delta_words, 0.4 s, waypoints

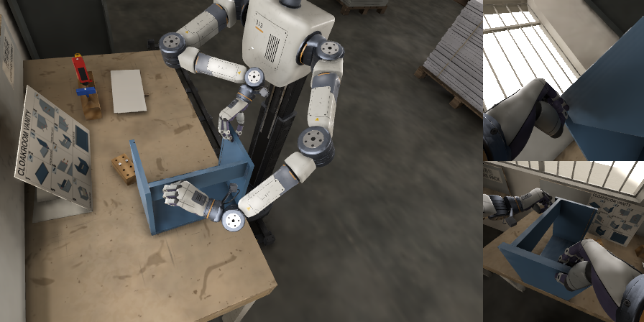R 98 773 752, 19 89 -41, -91 0 -42, 10, tips 16 32 124, 25 57 125, 4 57 125, -12 57 122, -28 57 110. L -102 789 500, -81 53 23, 51 85 -15, 0, tips 21 -44 80, 17 -49 125, 6 -43 74, -10 -40 66, -23 -39 59. Base. Camera 1888, 13 76 63, 99 -16 0

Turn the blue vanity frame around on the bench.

R right 1 up 1 near 2 cw 1 close 10t507537483i495476488m501492497r500494498l500497499 L left 2 tipaway 0 open 1t500500500i500496501m500500500r500500500l500500500 B500500500
